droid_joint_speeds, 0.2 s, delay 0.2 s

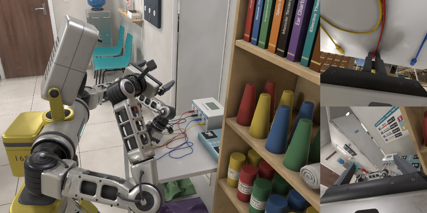R joints 81 17 -29 124 -119 74 59, 370 42 1301, 49 87 -7, 77 -47 -42, 110. L joints 76 60 -88 105 -70 100 59, 308 254 856, -56 -13 -82, 24 -97 0, 10. Torso joints 360. Base. Camera 347 -863 1635, 3 89 -45, 100 -4 1

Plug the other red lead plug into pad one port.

[0.00, 0.00, 0.00, 0.00, 0.00, 0.00, 0.00, 0.00, 0.21, 0.10, 0.15, 0.16, -0.02, 0.08, 0.10, 1.00, 0.000, 0.000, 0.000, 0.00]
